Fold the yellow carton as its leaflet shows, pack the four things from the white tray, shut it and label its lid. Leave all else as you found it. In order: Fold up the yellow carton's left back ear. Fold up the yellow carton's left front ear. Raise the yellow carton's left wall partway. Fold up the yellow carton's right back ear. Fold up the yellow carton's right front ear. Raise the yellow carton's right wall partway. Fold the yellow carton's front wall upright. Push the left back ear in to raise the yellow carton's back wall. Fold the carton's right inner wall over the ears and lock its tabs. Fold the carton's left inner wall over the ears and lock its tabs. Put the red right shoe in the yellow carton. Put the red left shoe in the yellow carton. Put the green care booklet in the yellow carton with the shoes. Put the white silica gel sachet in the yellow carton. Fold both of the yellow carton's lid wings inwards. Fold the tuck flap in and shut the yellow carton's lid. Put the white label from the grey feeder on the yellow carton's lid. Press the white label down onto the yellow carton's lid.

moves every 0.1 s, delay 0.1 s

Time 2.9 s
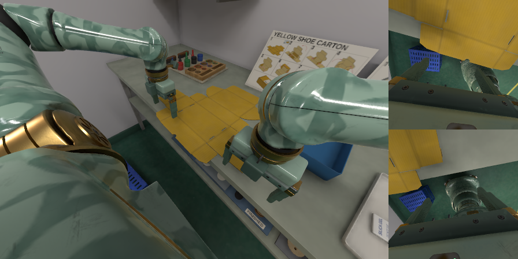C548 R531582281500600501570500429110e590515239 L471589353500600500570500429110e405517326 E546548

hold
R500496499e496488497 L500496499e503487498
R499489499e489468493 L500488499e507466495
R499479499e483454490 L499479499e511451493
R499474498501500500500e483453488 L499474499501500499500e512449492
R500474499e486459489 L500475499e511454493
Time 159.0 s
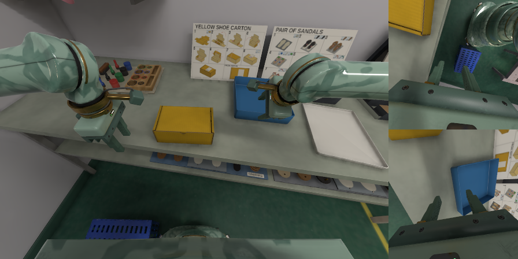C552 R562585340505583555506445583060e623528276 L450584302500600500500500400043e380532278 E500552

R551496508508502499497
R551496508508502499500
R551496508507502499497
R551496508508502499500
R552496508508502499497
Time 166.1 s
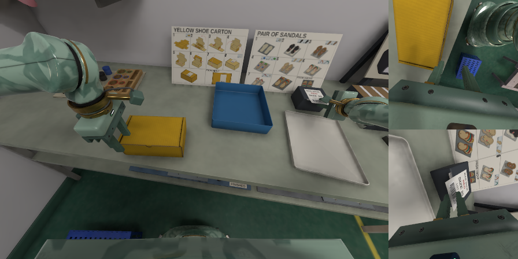C552 R648606374515553584510415552004e632547262 L450584302500600501500501400043e380532278 E500552

hold
hold
hold
R500502499499500500500
R500494502501500499500
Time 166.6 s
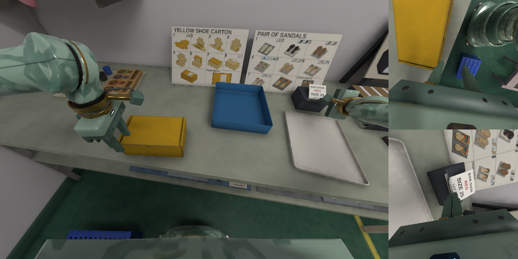C552 R649604375515551585509414550000e632547262 L450584302500600501500501400043e381532279 E500552

R501481507505500499500
R501468512509500498500
R502459515512500498500
R503456516514500497500
R503455511514500497500
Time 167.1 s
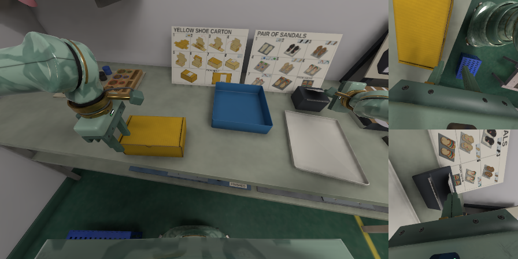C552 R649592379516540590507408539000e632548260 L450584302500600501500501400043e381532278 E500552

R501459502512500498500
R501473478507500499500
R500489456
R501497444
R499499442
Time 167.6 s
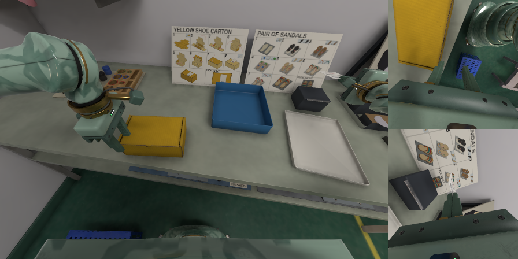C552 R650576373518525595505403524000e636548249 L450584302500600500500500400043e380532278 E500552

R498499443
R498500447
R499501465
R500502485
hold
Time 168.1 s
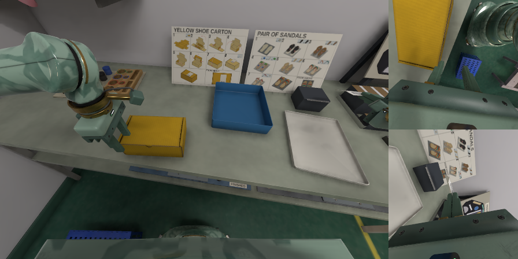C552 R650576347518524595504403524000e639534228 L450584302500600501500501400043e381532279 E500552

hold
hold
hold
hold
hold
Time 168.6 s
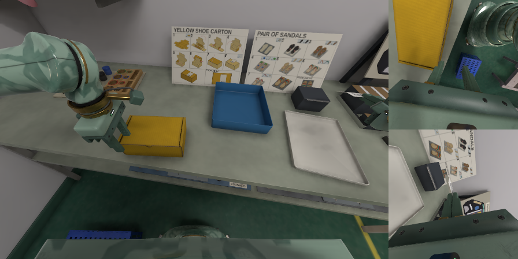C552 R650576346517524595505403524000e639534227 L450584302500600501500501400043e380532279 E500552

hold
hold
B496506500
B490515501
B482525502
B477532502
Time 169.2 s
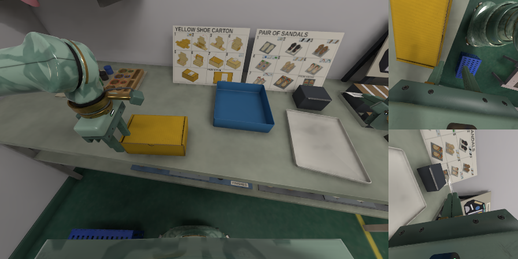C552 R650577346517525595505403524000e640534228 L450584301500600500500500400043e381532279 E500552

B474537502
B474538502
B475535503
B480528502
B486520501
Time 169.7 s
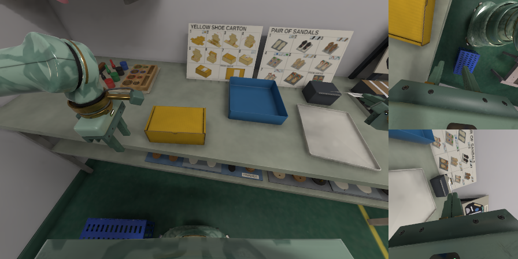C552 R650576346517524595505403524000e641534228 L450584302500600501500501400043e383532280 E500552

R502501501500500500500
R502502501
hold
hold
hold
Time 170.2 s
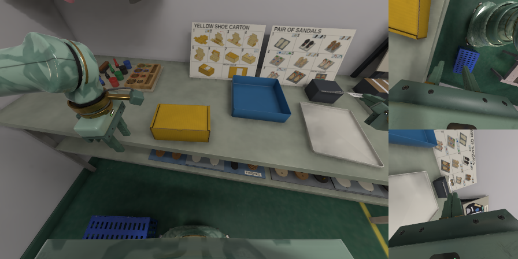C552 R650577346517524595505403524000e639534227 L450584302500600500500500400043e380532278 E500552

hold
hold
hold
hold
hold
R479500499 L500500513500500498496
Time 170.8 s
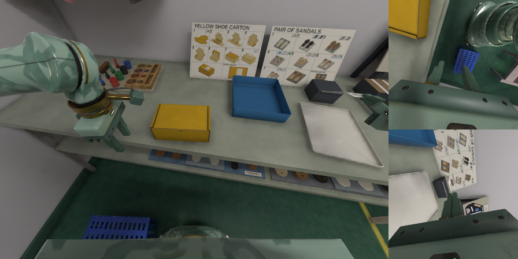C552 R650576346517524595504403524000e639534227 L450584302500600500500500400043e380532278 E500552

R458500499500499500500 L500501527500501497491
R446500499500498500500 L499502534500501496500
R447500499501498500500 L499502533500501496496
R448500499501498500500 L500501533501501496500
R448500499 L500501533501501496495
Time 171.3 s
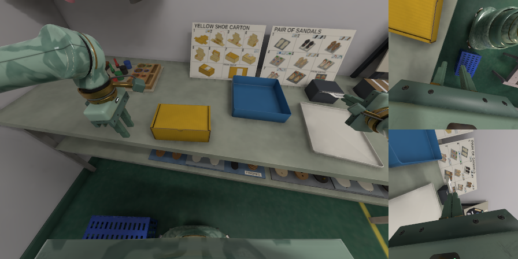C552 R631577346516524596504403524000e639534229 L450584314505600500499500400030e382535281 E500552

R447500499500498500500 L500502533500501495500
R447500499 L500502534500501495495
R447500499501498500500 L500502534501501496500
R448500499 L500501534501501496496
R448500499501498500500 L500501533501501496500
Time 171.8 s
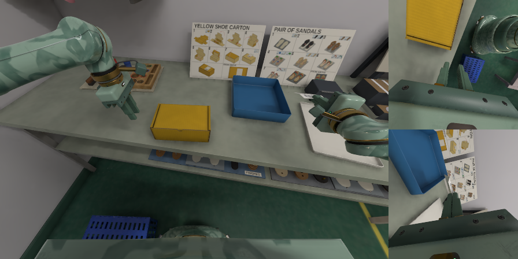C552 R603577345513523596503403523000e639543237 L450585331513599499497499400020e387539285 E500552

R447500499 L500501533501501496495
R447500504500498500500e484535538 L499501534501501496500
R448500509e479536542 L499502532501501496500
R448500507501498500500e473536541 L500501520
R448500502e469536537
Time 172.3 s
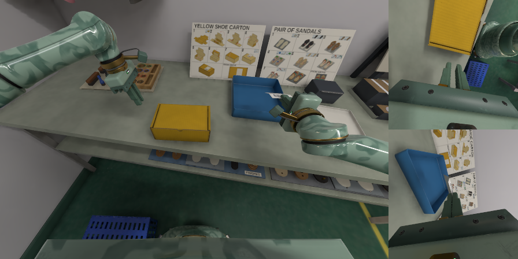C552 R576577346511523597503403523000e632561255 L449586348520598498495499400011e394542292 E500552

R448499496501498500500e465534535
R447500493e462534532
R447500492501498500500e457534529
R448500491e454531525
R448501493501498500500
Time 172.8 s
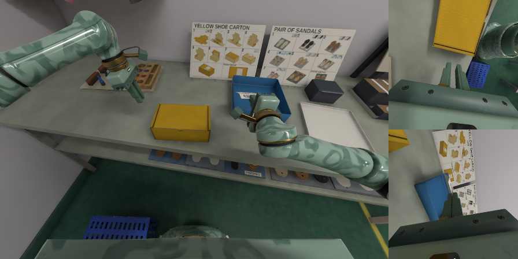C552 R548577345508522597502402522000e613579273 L449586350520598499495500400011e395542292 E500552

R448500496
R448500498
R448500498500498500500e448514517 L500500500
R448500498e450508515
R448500498501498500500e450506511
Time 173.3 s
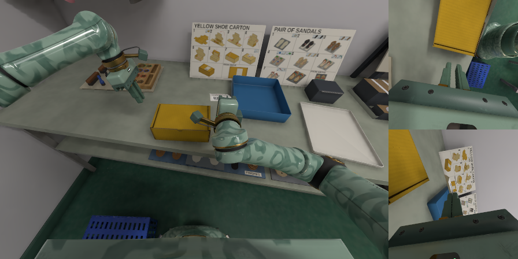C552 R521578342506521597502402521000e586591283 L449587350520598499495500400011e395542292 E500552

R448500498e449504508
R449503498e451502505
R457512498e462501501
R467521498e474502498
R482517499e487501499
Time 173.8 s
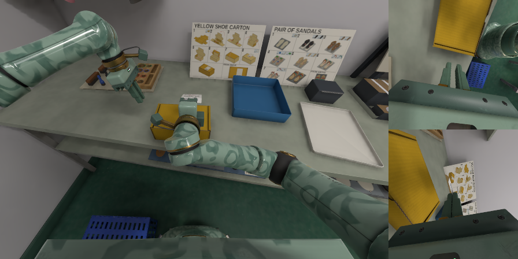C552 R495580342505521598501402521000e561594286 L450587350520598499495500400011e395542292 E500552

hold
hold
hold
hold
hold
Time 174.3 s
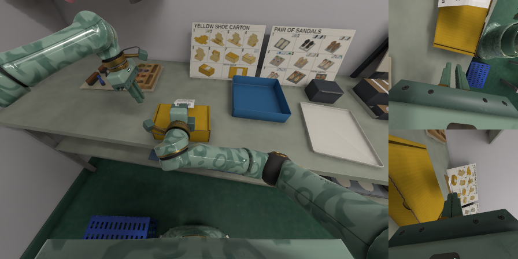C552 R490584341504521598501402521000e558594286 L449586350520598499495500400011e395542292 E500552

L499499499
hold
hold
R500500500
hold
